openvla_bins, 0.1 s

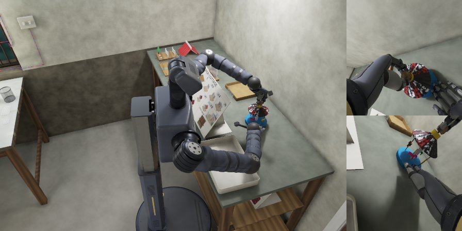R 491 141 1704, 5 71 70, 49 -63 60, 30, tips 56 104 74, 26 143 97, 4 154 102, -18 145 98, -40 123 85. L 543 -80 1700, 3 74 68, -73 48 -49, 17, tips 14 -31 124, 24 -64 125, 6 -63 125, -10 -42 56, -22 -41 51. Base. Camera 1273, -3 -74 -68

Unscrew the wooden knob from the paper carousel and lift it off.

128 128 128 128 128 128 38 128 128 128 128 128 128 128 128 128 128 128 128 128 128 128 128 128 128 127 99 101 6 128 128 128 128 128 128 128 128 128 128 128 128 128 128 128 128 128 128
